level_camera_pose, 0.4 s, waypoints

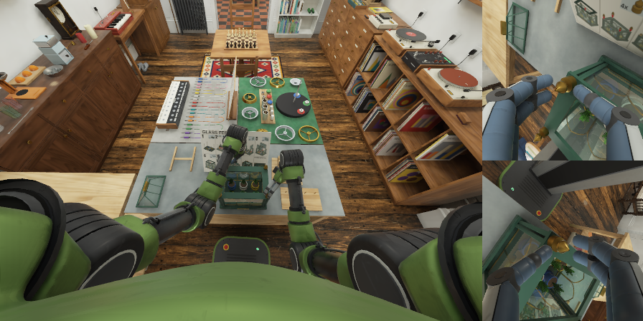R 138 756 262, -42 79 -45, -54 -62 -57, 26, tips 0 -22 146, 12 21 147, -12 21 147. L -95 757 424, -59 79 -18, 75 62 23, 26, tips 0 23 146, 12 -21 146, -12 -21 146. Base. Camera 986, 0 86 51, 100 0 0
R535689315458579455446438443026t500500500i500500500m500500500 L476689356441579482575562523026t500500500i500500500m500500500 B500500500

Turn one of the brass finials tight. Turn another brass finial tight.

R533689316501578438501438422026t500499500 L475689357471579446538561569027m500499500
